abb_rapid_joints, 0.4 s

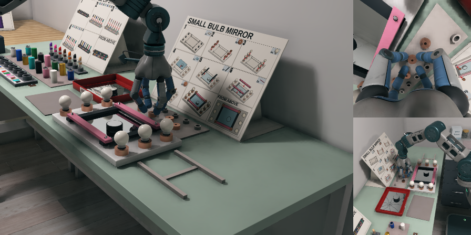R joints -37 58 50 77 0 53 -11, 632 -71 38, -1 0 -100, 98 -18 -1, 35, tips 0 -27 158, 27 0 157, 0 27 157, -26 0 157. Torso joints 589. Camera -69 -1047 501, 58 72 -38, 79 -62 4
MoveAbsJ [-37.2,58.4,49.7,77.4,0.2,53.3,-11.2], vmax, fine, tool0;
g_MoveTo 34.8;
Set_thumb [0.0,-26.9,157.5];
Set_index [26.7,0.0,157.1];
Set_middle [0.0,26.9,157.2];
Set_ring [-26.4,0.0,157.4];
Set_torso [589.0];

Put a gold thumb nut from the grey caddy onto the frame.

MoveAbsJ [-37.0,58.1,51.7,77.5,0.2,51.2,-11.1], vmax, fine, tool0;
g_MoveTo 35.0;
Set_thumb [0.0,-27.1,157.7];
Set_index [27.5,0.0,157.4];
Set_middle [0.0,27.0,157.4];
Set_ring [-27.1,0.0,157.8];
